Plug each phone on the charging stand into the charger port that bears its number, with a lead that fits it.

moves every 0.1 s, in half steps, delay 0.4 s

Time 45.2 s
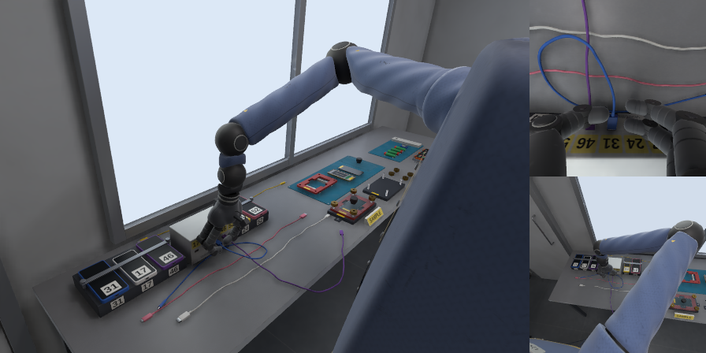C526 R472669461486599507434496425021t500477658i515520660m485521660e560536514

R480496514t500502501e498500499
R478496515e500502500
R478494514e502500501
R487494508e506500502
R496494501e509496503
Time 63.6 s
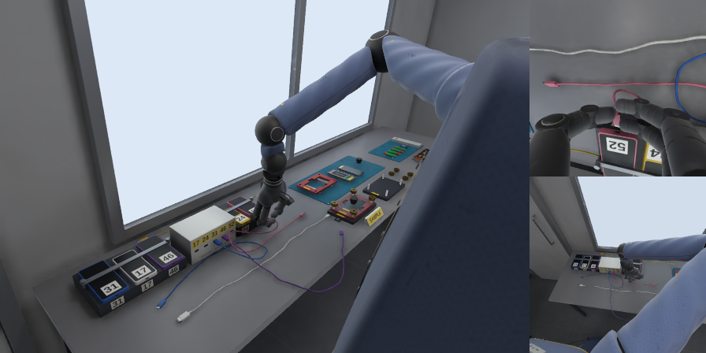C526 R512669501501596526430520432001t500485659i515505660m485513660e590527521

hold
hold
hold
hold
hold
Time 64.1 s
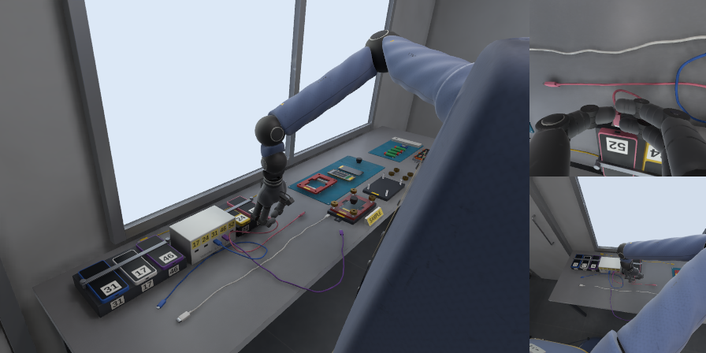C526 R512669501501596526430520432001t500485659i515505660m485513660e590527521

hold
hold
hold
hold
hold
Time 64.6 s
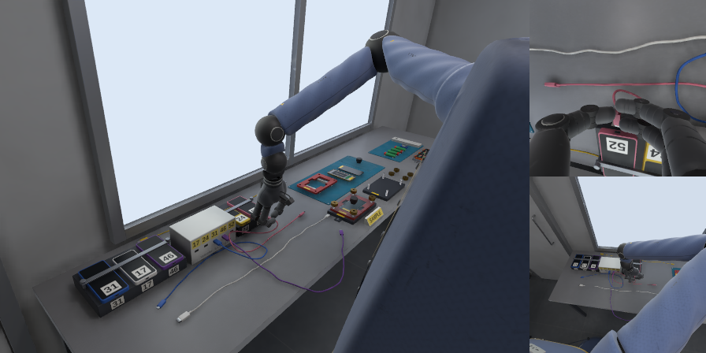C526 R512669501501596526430520432001t500485659i515505660m485513660e590527521

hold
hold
R501496498504500499500
R499496497508500496500
R499496496510498497500
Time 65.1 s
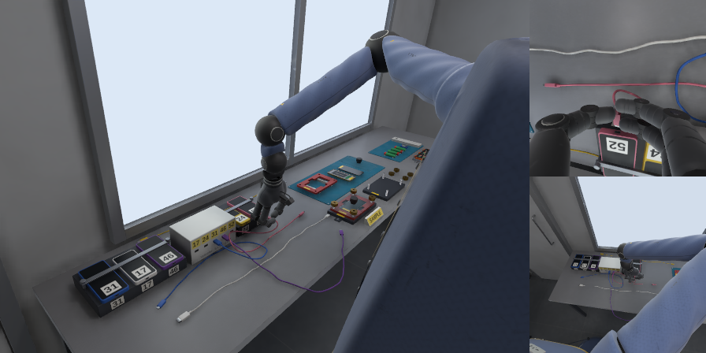C526 R512669501501596526430520432001t500485659i515505660m485513660e590527521

R499498496512498496500
R499498496512498496500
R499498497511500498500
R498496499509500499500
R497496501505500498500
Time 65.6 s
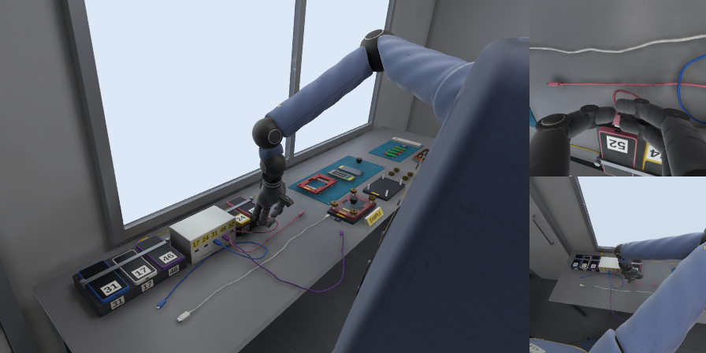C526 R512669501503594533431526432001t500485659i515505660m485513660e584527520

hold
R499498497
hold
hold
hold
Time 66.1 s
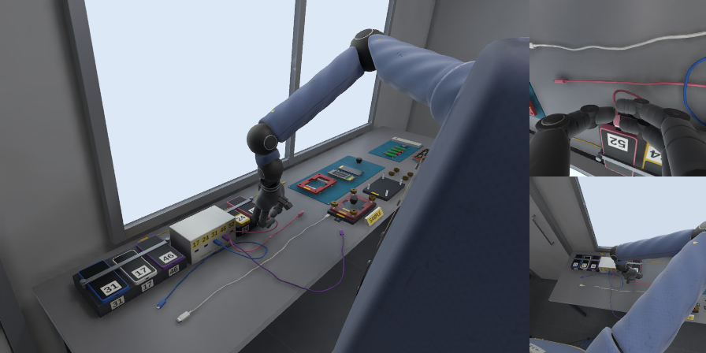C526 R511669502505592539432531434001t500485659i515505660m485513660e578527518

hold
R495496502
R489494507502498501500
R492496504
R498496499
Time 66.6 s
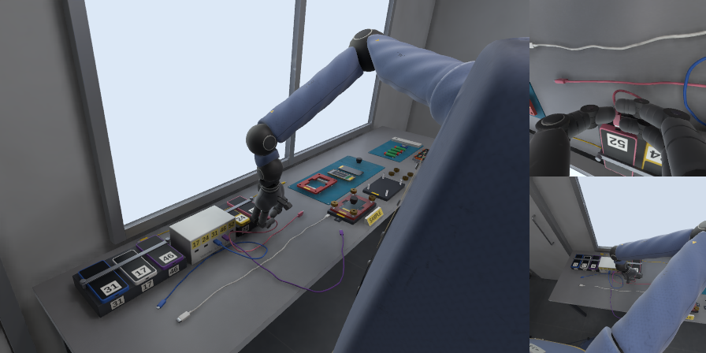C526 R511669502505592539432532434001t500485659i515505660m485513660e578527518

R498498499
R498500499
R498502499
R497502501
R496500501
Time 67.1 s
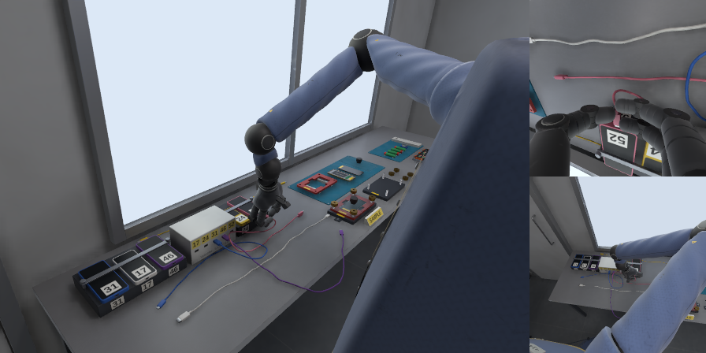C526 R509669503504592540432532434001t500485659i515505660m485513660e577527518

R496500501
hold
hold
hold
R496498501503500497500i500495498m500494498
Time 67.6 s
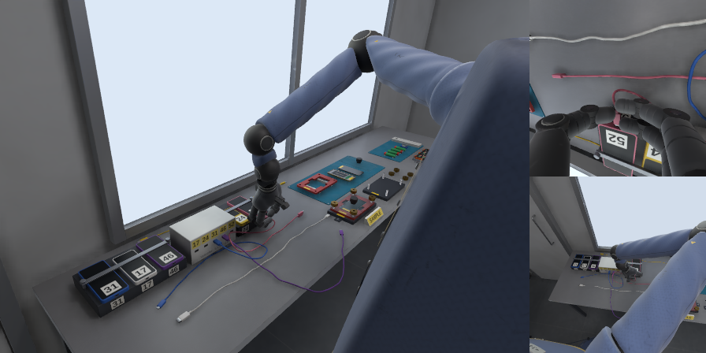C526 R509670504504592540432532434001t500485659i515505660m485513660e577528518

R496498501506500496500t500508496
R494498500508500494500m500494497
R493498502509500493500
R493498502507500492500
R491498501506500494500
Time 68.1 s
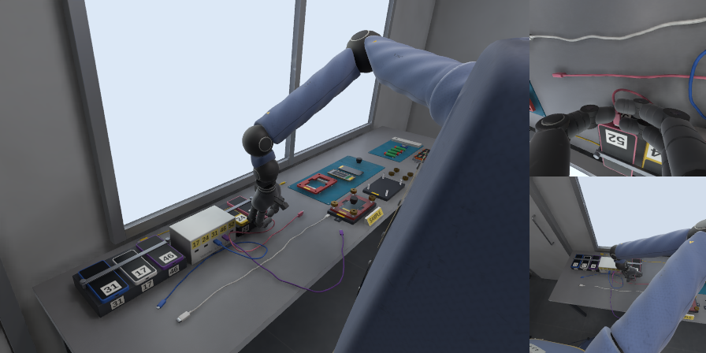C526 R508670504506591541433534434001t500485660i515504660m485513660e574528518

hold
hold
R491498501506500494500t500510494i500496498m500493498e460492486
R490498503512500489500t500511493i500496497e425486472
R487498502515500488500e418488467
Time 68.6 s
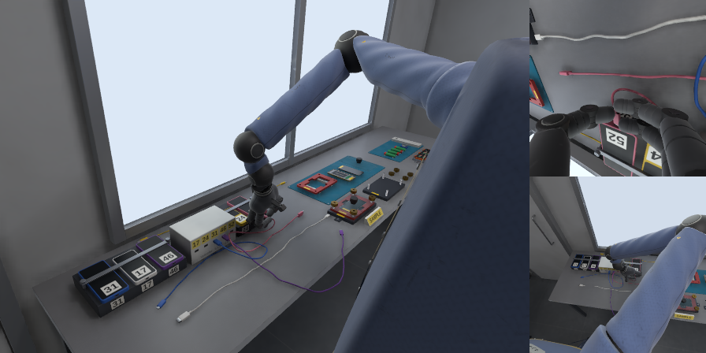C526 R508670505511588547435542437001t500484661i515503659m485512659e566528515

R487500502515500488500i500495497m500493498e421494466
R488500504515500488500e420494461
R488498504515500488500e423496460
Re455500476
hold
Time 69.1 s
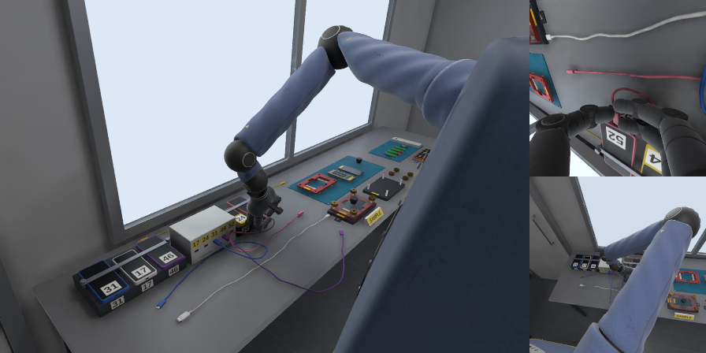C526 R508670505518582555439553441000t500484661i515503659m485511659e549525508

hold
R493496502e490494492
R496496499t500508494i500501498m500497499e490486492
R496496499495498502500t500502496i500510500m500503500e511488504
R498496499490498505500t500497497i500515501m500507501
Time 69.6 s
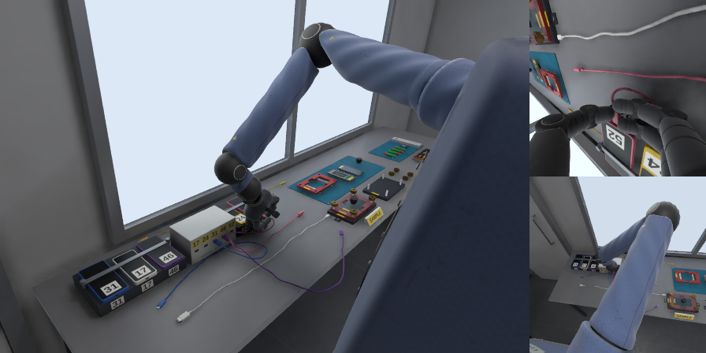C526 R507670505522577560441560445000t500484661i515502659m485511659e539524503

R500494500484498509500t500496499i500515502m500508502
R505494498478498514500t500496499i500510501
R505492498475498517500t500498500i500504500m500504501
R507494498475496517500e625510548
R505494498475496517500i500499500m500501500e639536551
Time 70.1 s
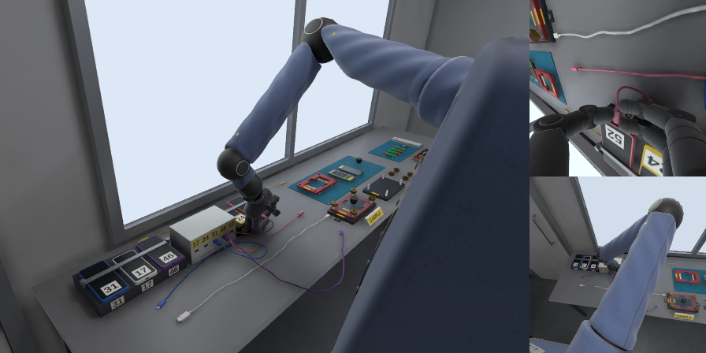C526 R507670505519582554440554440011t500482658i515515660m485516659e544520506

R507496498475498517500t500501500m500499499e643552546
R507496498475498517500e642554535
R507496498475498517500m500499500e633556526
R507496498477498517500
R506494500477500517500
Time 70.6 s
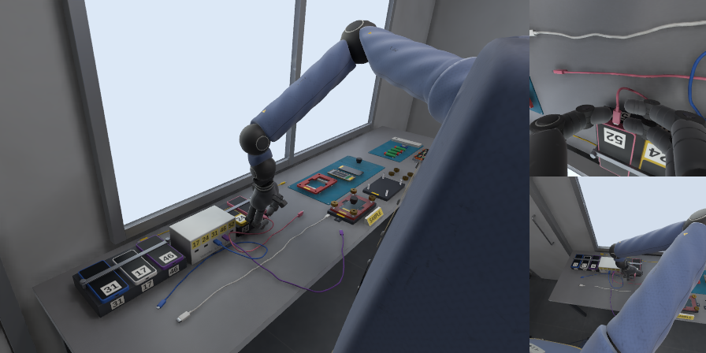C526 R508669505505594534435529429017t500480658i515518660m485519660e578524518

R505498498479500516500
R503498497483498513500
R501498492488498509500
R496498488494500504500
R492500493
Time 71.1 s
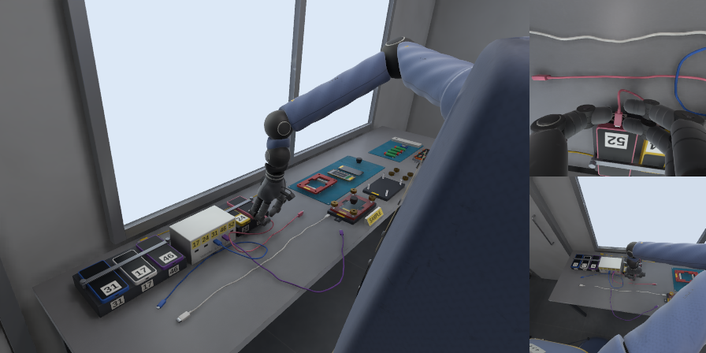C526 R509669504490599513434503425015t500481658i515518660m485518660e607533522

R489498500
R490496503
R490494505
R489494507
R490496505
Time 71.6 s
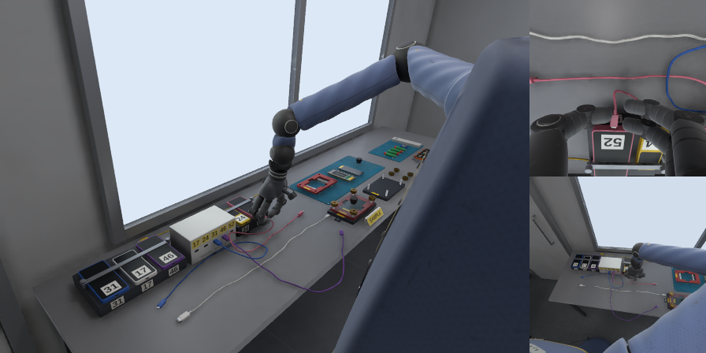C526 R508670503486599508434496425015t500481658i515518660m485518660e611534522

R495496502
R497496501
R504496495
R512496489
R518494485498500499500
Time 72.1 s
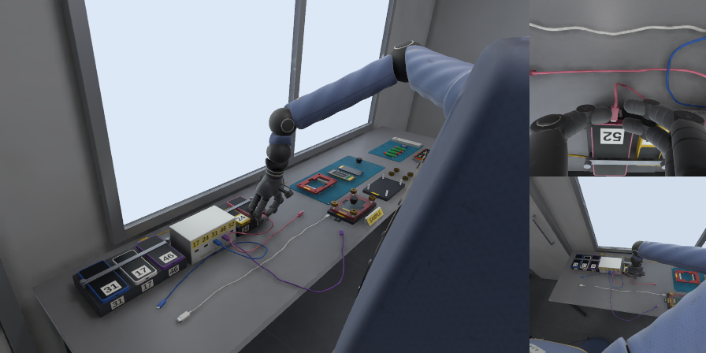C526 R506669505486599508434496425015t500480658i515518660m485518660e610534522

R521488484497500497500
R517476487497500490500e492482499
R512466489496500488500e484474498
R507466492496502488500
R508476494495502490500
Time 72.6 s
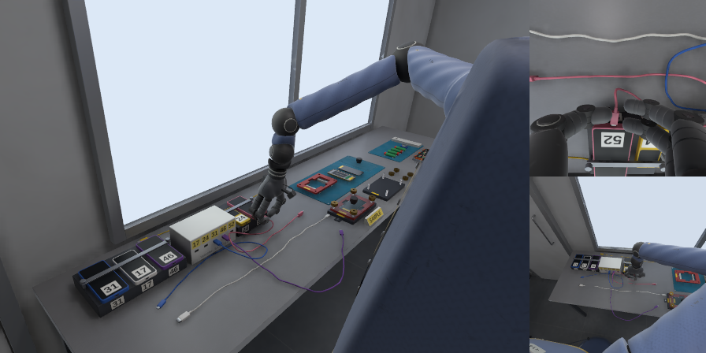C526 R509668503487599507434496425015t500480658i515518660m485518660e613534522

R505484498
R503494497
R501498496501500498500
hold
R497498497
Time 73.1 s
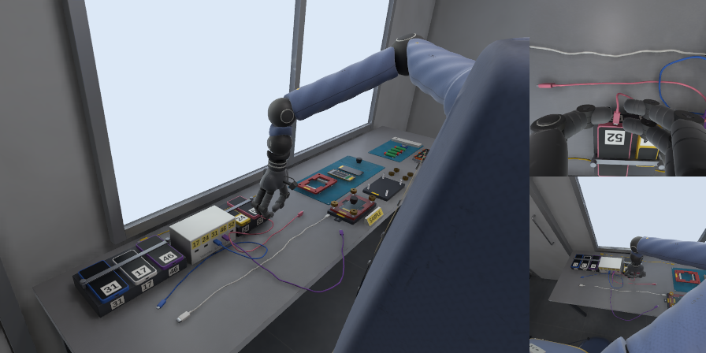C526 R512662501495600503433499425015t500480658i515518660m485518660e610529522

R496508501502500505500
R494520504505498510500
R494526506506498513500
R492524504506500513500
R493518495504500508500
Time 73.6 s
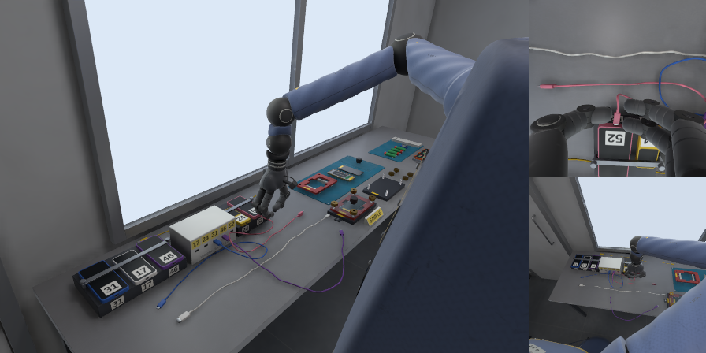C526 R511663501494600504433499425015t500480658i515518660m485518660e610529522

R493512489
R490504492
R489498500
R490494505e494496500
R488494509
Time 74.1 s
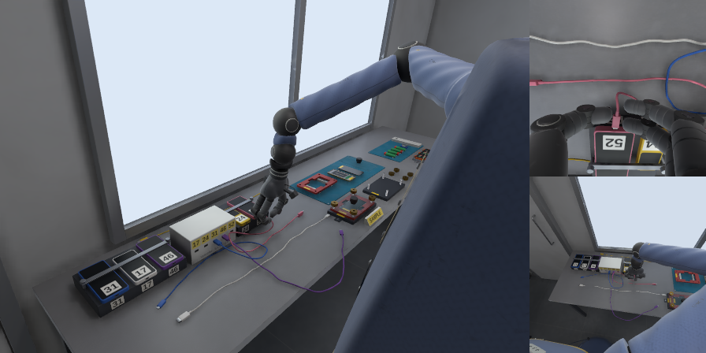C526 R509669502487599507434497425015t500480658i515518660m485518660e612534522

R483494511
R480494514
R476494515t500501500
R476496513t500502501
R474494514
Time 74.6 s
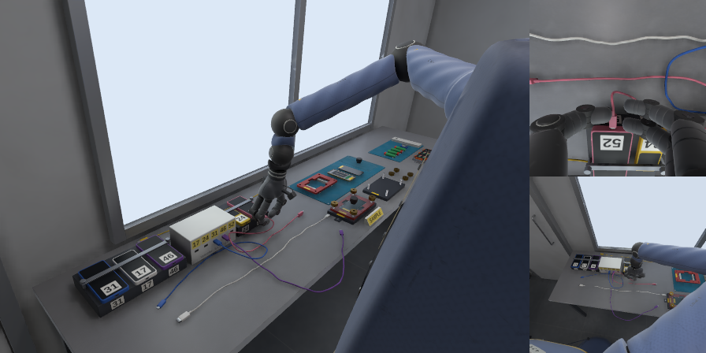C526 R508669503487599507434497425017t500479658i515518660m485518660e610534522

R476494513
R485494507
R493492502
R503492497
R510488491499498497500t500501501
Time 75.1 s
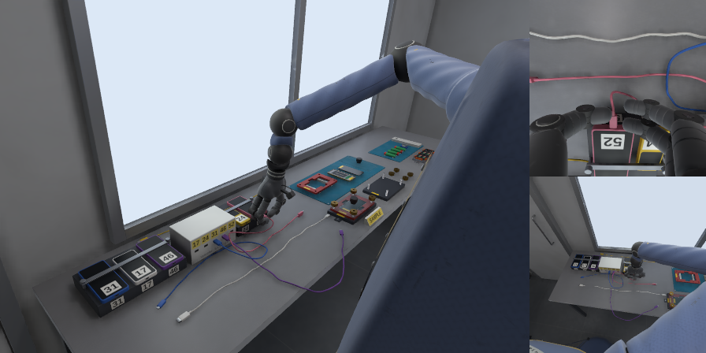C526 R508670503488599507433497426015t500481658i515518660m485518660e609534522

R515476488496498492500e496482499
R517464489496498488500
R514464490496500488500t500499499
R512474491495500490500
R503484497498500493500
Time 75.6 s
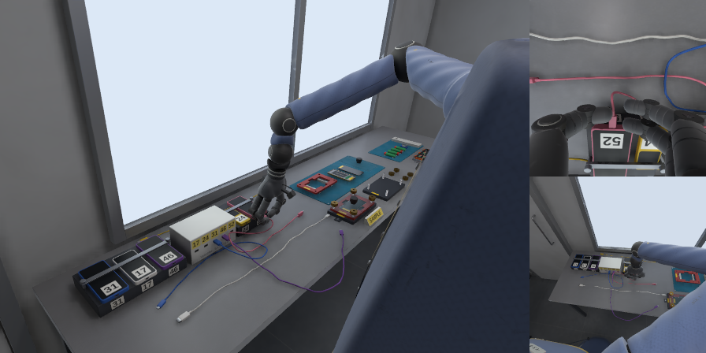C526 R509667502489599506434497425015t500481659i515518660m485518660e610532522

R501492498
hold
hold
R503496499500506500500t500498500i500502500m500502500
R506494502498512499500
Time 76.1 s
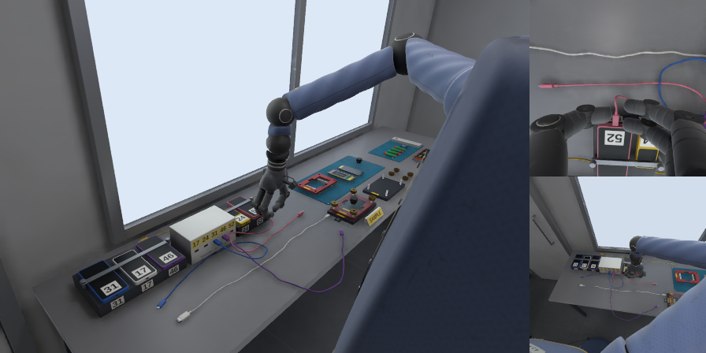C526 R512662501496600503434500425016t500480659i515518660m485518660e608528522

R511490504498516499500i500502500
R514488507499522497500
R516488508499526497500
R514486507498526499500
R516486508498526499500e520496498
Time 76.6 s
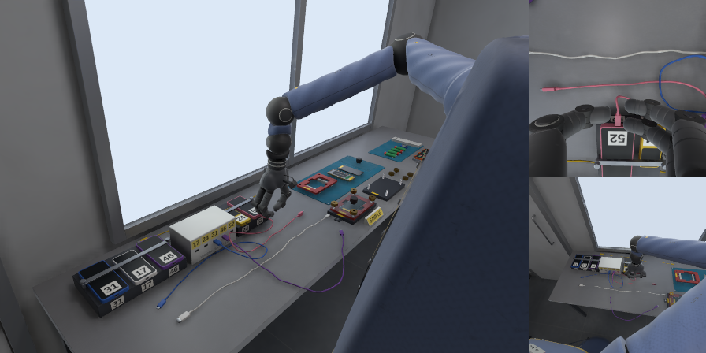C526 R513661502497600503428500430019t500478659i515520660m485520660e610529522

R516486508499526497500
R514486507499524497500
R513488507498522499500
R509492503498516499500
R506492500498510499500
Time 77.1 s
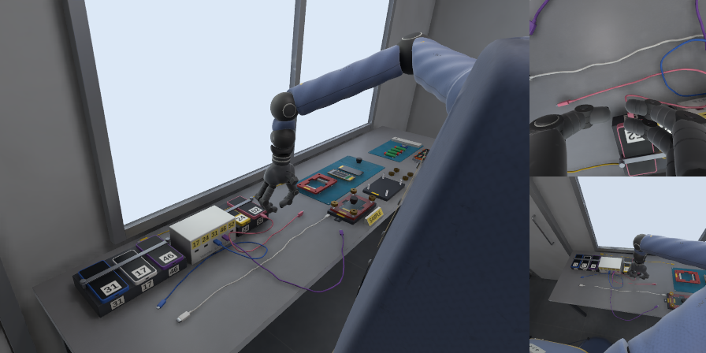C526 R517658505499600501413500451020t500478659i515520660m485520660e614528521

R503494499500506500500
hold
hold
R504498501500506500500
R509500505500512500500
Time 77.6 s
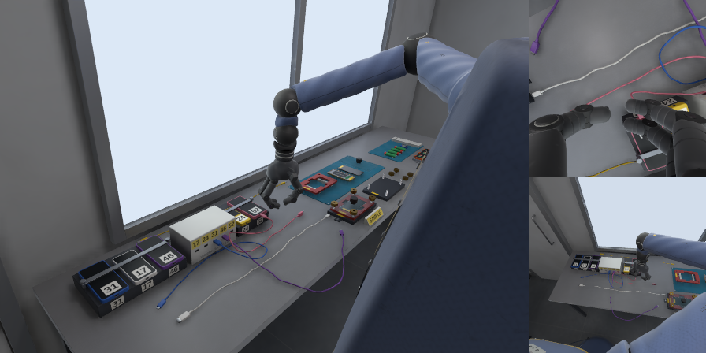C526 R520656506500600500407500463020t500478659i515520660m485520660e617528521

R516502510502520501500
R519502513502526501500
R520504516502530501500
R519504517503530499500e515506499
R520504516501530498500e515504499
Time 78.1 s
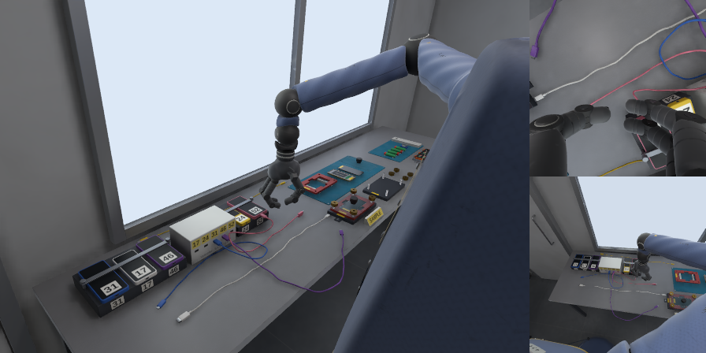C526 R522657508500600501404500472020t500478659i515520660m485520660e620529521

R520504516502532501500e524508498
R519504517502532501500e524510498
R519504517502532501500e520510498
R519504517503532499500
R522504516503530499500
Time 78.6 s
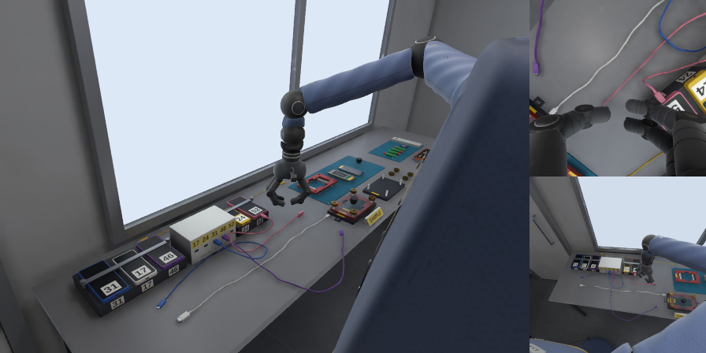C526 R527659513500600502400500501020t500478659i515520660m485520660e625531521

R520504516502530501500
R519504517502532501500
R519504517503532499500
R519504517503530499500
R518504515502528501500e516504497
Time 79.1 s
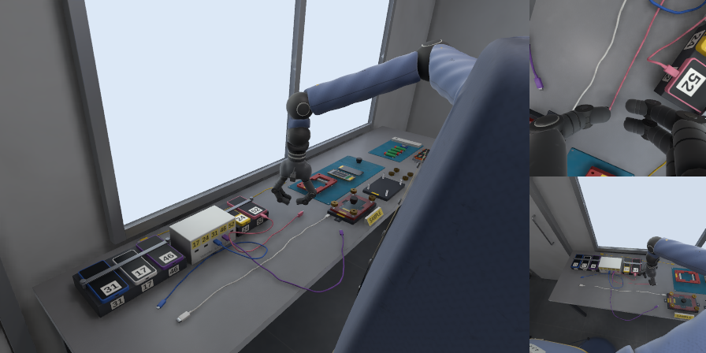C526 R533661519501600503405500531020t500478659i515520660m485520660e630533520

R519508513500528500500
R513522511501522498500
R508534507503514499500
R504536501502506501500
R503530499
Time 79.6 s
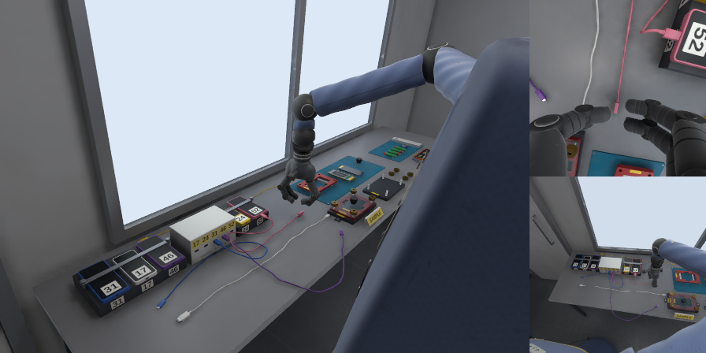C526 R538664524502600503418500557020t500478659i515520660m485520660e634535520

R501514496500500500500
hold
hold
hold
R501512496
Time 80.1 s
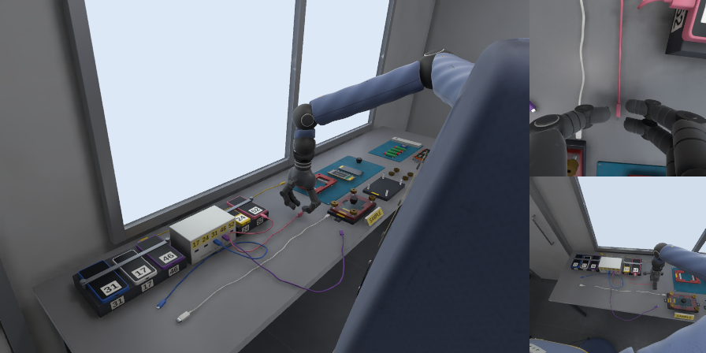C526 R539672525503600504422500563020t500478659i515520660m485520660e633539520

R501526496502500501500
R501524496e497510501
R504516495e502502501
R507504492
R510498489
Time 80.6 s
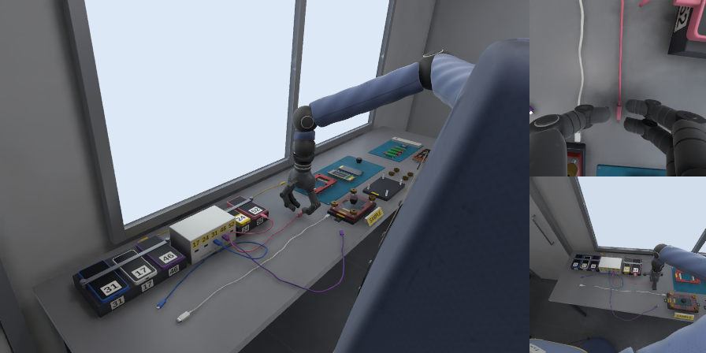C526 R539675525503600504422500563020t500478659i515520660m485520660e632540520

R510496489
R507494492
R501490496
R498484499
hold
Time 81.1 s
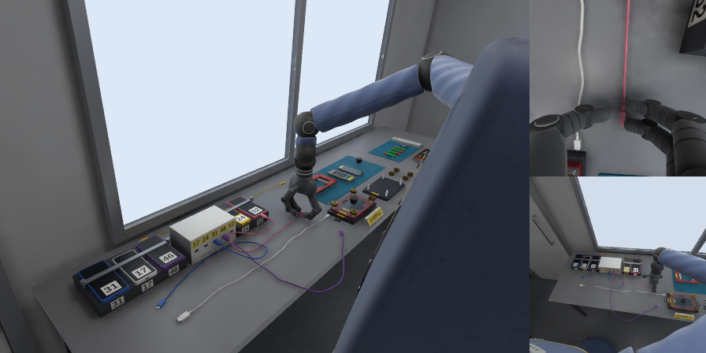C526 R541678523503600504422499563020t500478659i515520660m485520660e633540520

hold
hold
R502498494499504502500
R505502493499506502500
R506504494500504500500
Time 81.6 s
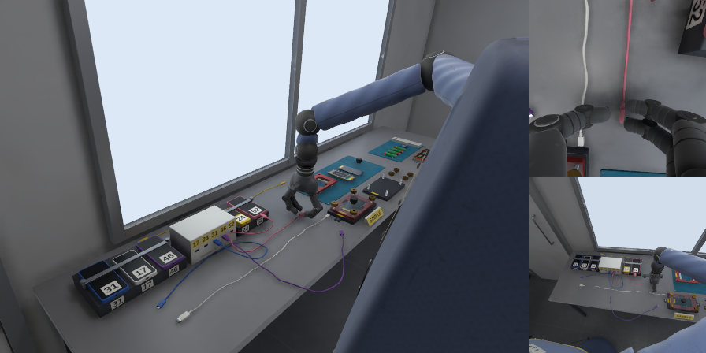C526 R541676523503600504422499563020t500478659i515520660m485520660e634540520

R504504495
R505502493
R510500491
R512502489m500501501
R510504489
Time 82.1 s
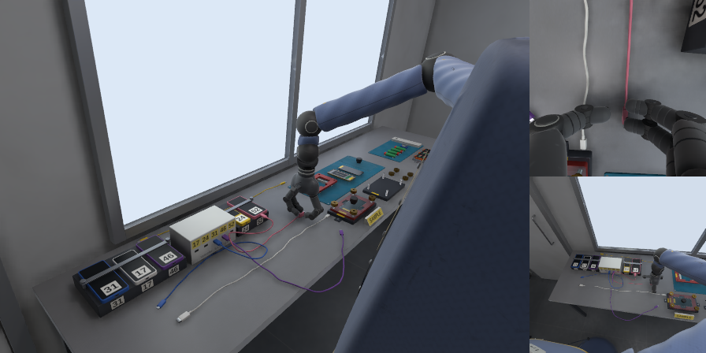C526 R542677522502600504424499565019t500478659i515520660m485520660e635541520

R510504491
R507502492
R501496496m500502502
R495488502m500503503
R487486508
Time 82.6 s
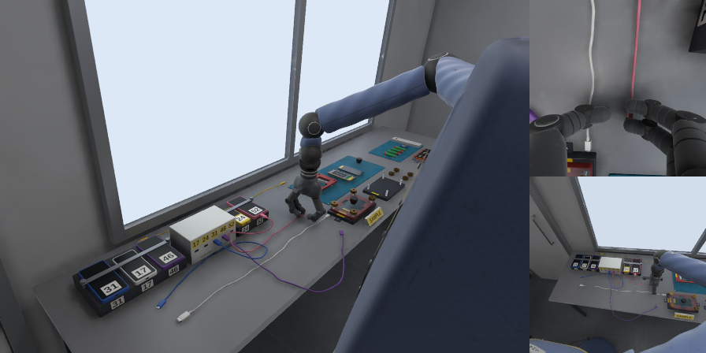C526 R544678521502600505424499565019t500478658i515520660m485519658e637541519

R484488509m500500501
R490492505m500499499
hold
hold
hold
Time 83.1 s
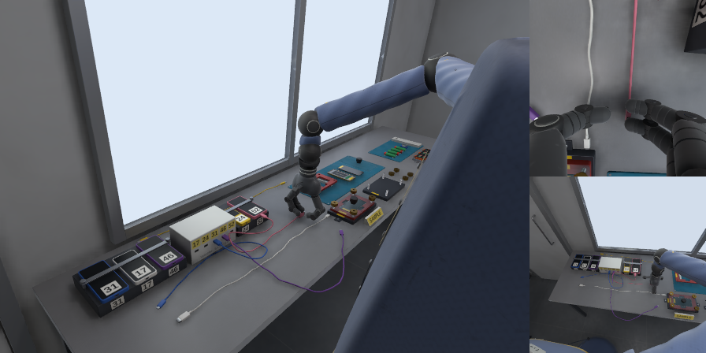C526 R542676522502600504424499565020t500478658i515520660m485522661e636541520

hold
R501498496496502499500
R501496496492502499500
R501496496492500499500e496496501
R502496494492500499500
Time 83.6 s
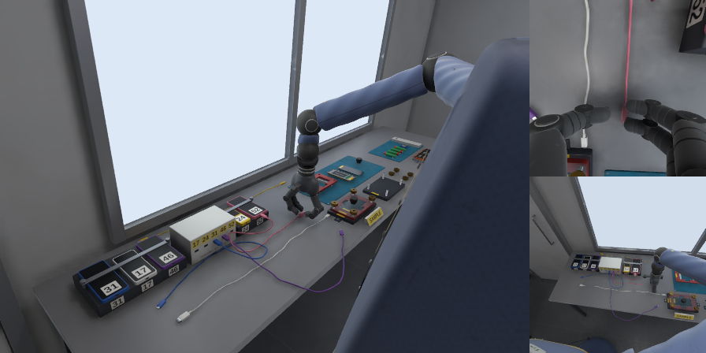C526 R542676523502600504424499565020t500478658i515520660m485521660e636541520

R502496494492500499500
R502498494492500499500
R501500496494500500500
R501502496494500500500
R502502494
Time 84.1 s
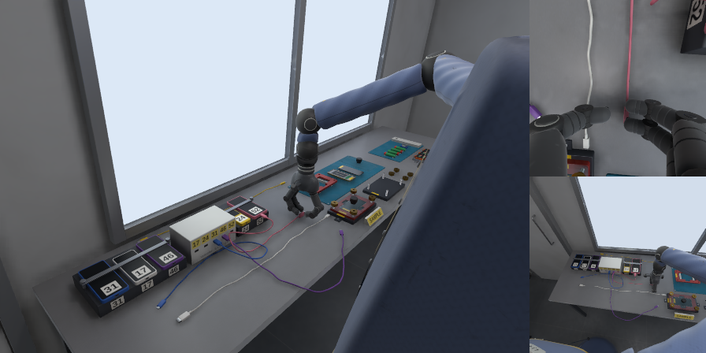C526 R543676522503600496424505565020t500478658i515520660m485521660e635540520

R505500493
R508500490
R510502489
R510504489m500501501
R510506491
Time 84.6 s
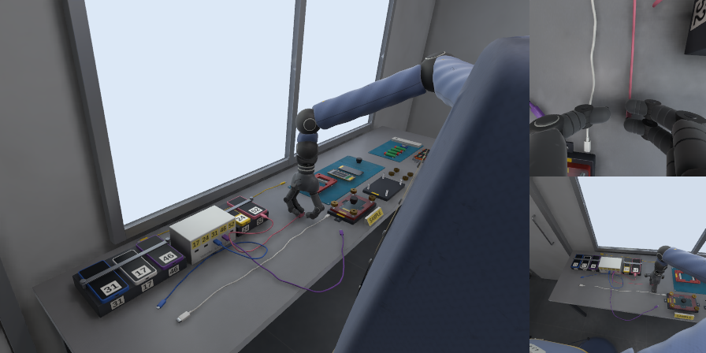C526 R543676521504600492424508565020t500478658i515520660m485520660e635541520

R507508492m500502502
R506512494m500502503
R508512501
R511512510m500504505
R514510520m500506505
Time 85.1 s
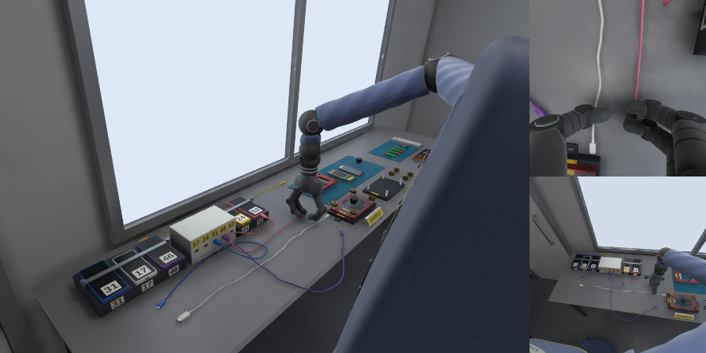C526 R545677519503600492424507565019t500478659i515520660m485519658e638541519

R517510525m500508506
R518510528m500509507
R518510528m500510507
R518510528i500502502m500510507e498500499
R514508526i500504503m500509505
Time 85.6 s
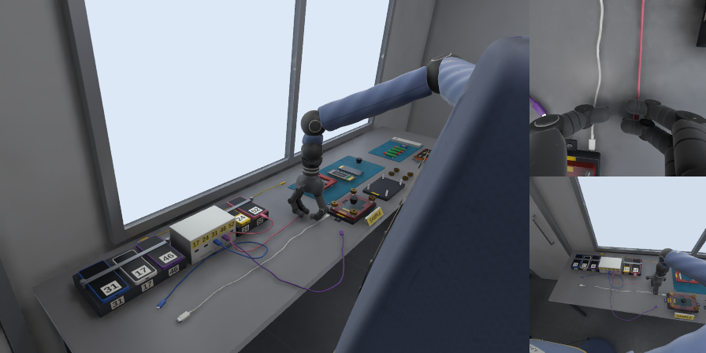C526 R547678523503600493424507565017t500478659i515519659m485516657e640542519

R512506526i500506504m500508504
R514504522i500508506m500500499
R511496512i500509506m500495496
R503488503501502496500i500510507
R494484504505502498500i500510506m500496497
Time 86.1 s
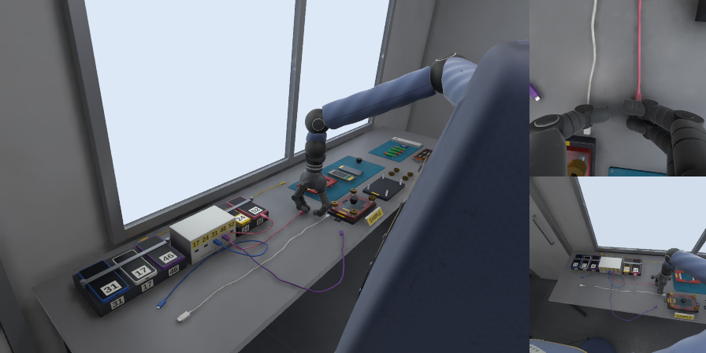C526 R551678530502600492424507565020t500478659i515515656m485526664e642541518

R487486506509500499500m500498499
R487488508511500500500i500501500
R487490508511500500500i500496497
R487490508511500500500i500495497
R489492507510500501500
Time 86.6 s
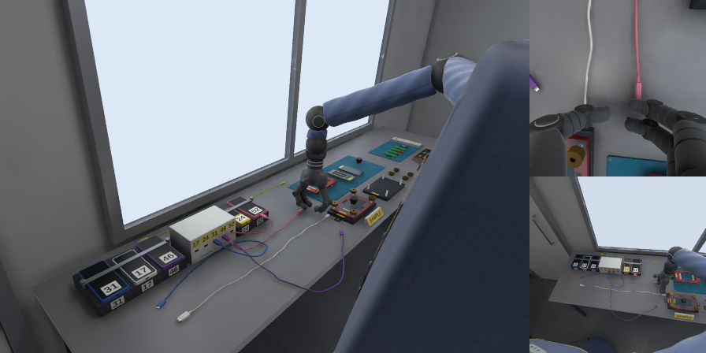C526 R551676534503600495425505566023t500478658i515526664m485521660e642541518

Ri500498499
R500496500
hold
hold
R499480497t500496500i500504500m500504500
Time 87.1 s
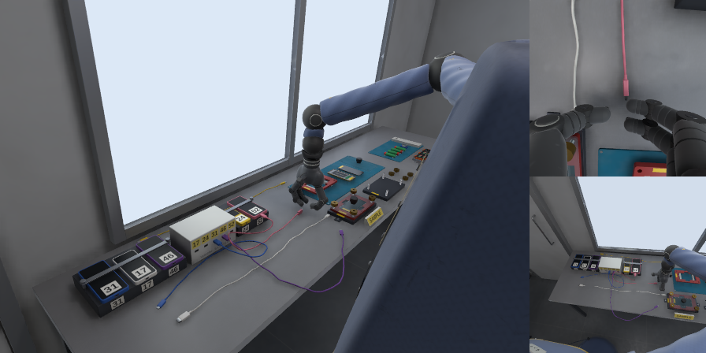C526 R548675536503600503425500566021t500478658i515521661m485521660e641540518

R499460496503498499500t500492500i500508500m500508500e503486499
R498452493500494500500i500507500e505480498
R493456489500488500500
R488470485500480500500
R483484481497474501500
R480494478496470501500
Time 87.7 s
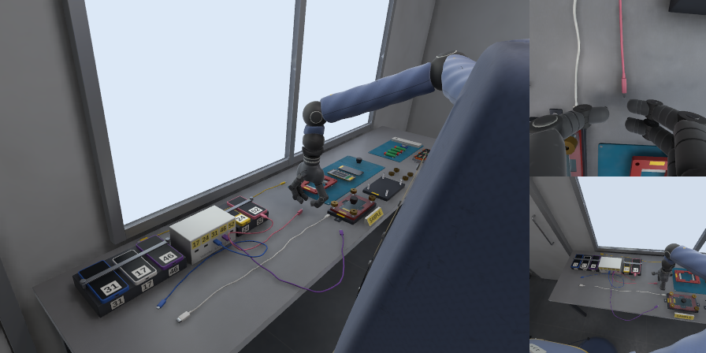C526 R548669536503600504424499565030t500473659i515526660m485525660e642537518

R480496478497468501500
R481494476497468501500
R483494477497468501500
R481494476497468501500e486494504
R481496476496468501500e482492504
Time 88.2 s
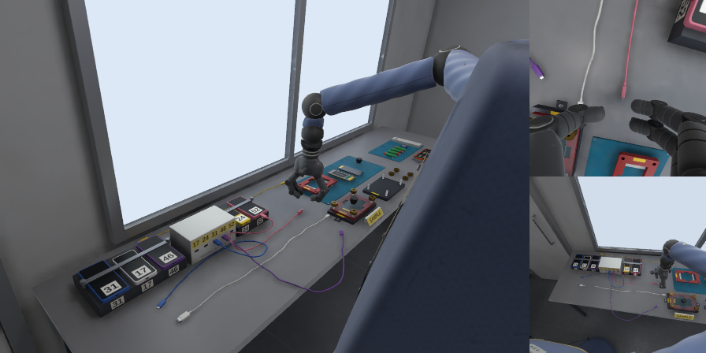C526 R544664532501600503411500546036t500470659i515528660m485528660e641536518

R480494478496468501500
R480494478497468501500
R480494478497466501500
R481496476496468499500
R481494476496468499500
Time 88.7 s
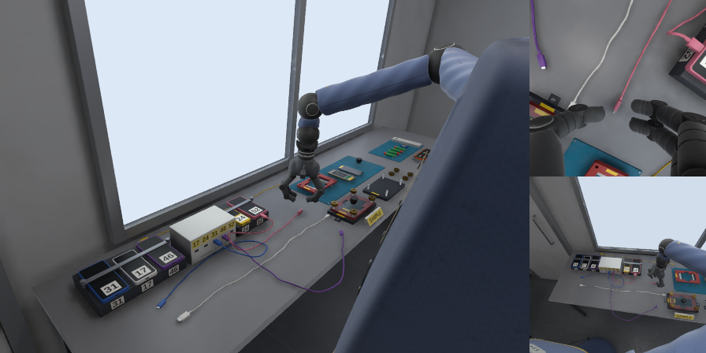C526 R539664526500600499401500516036t500470659i515528660m485528660e637534519

R478494477498468499500e471492505
R480494478498468499500e471490505
R481494476496468499500
R481496476496468499500
R481496476496468499500
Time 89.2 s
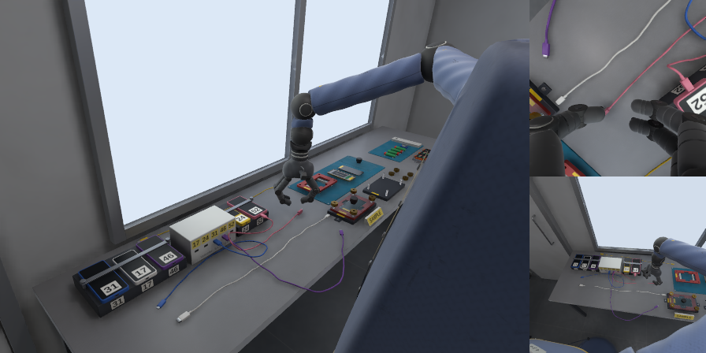C526 R533663521500600496401500484036t500470659i515528660m485528660e630532520

R480494478496468499500
R480494478498468499500
R479494476498468499500e463490502
R479494476496468499500
R473496474499470497500
